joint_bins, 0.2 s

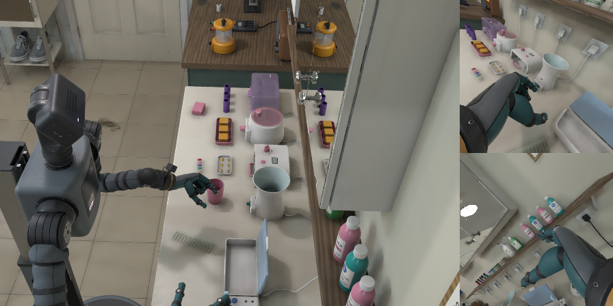R joints 1 43 37 101 113 -52 27, 452 -337 397, 42 91 2, 88 -42 22, 96, tips 15 -12 123, 21 106 124, 4 106 125, -13 107 122, -28 104 102. L joints -12 13 -12 136 -23 -69 100, 434 179 155, 71 -37 -60, -45 -89 2, 37, tips 15 -11 124, 15 -82 125, 6 -43 74, -10 -41 66, -22 -39 59. Torso joints 734. Camera 508 -946 1396, 0 74 -68, 100 2 2

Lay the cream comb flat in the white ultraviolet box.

128 128 128 128 128 128 128 255 128 128 128 128 128 128 128 128 128 128 128 128 128 128 128 129 128 95 122 87 113 143 98 128 128 128 128 128 128 128 128 128 128 128 128 128 128 128 129
